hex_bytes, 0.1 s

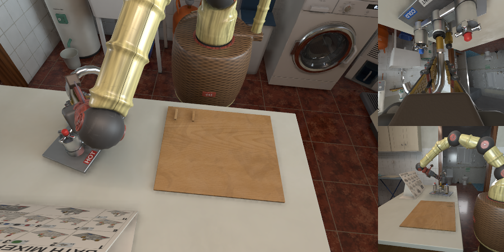R -290 495 442, -53 51 68, -79 -1 -61, 21. Camera 686, 4 80 60, 100 -5 0

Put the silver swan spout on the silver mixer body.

8167FF80F800800800ED6
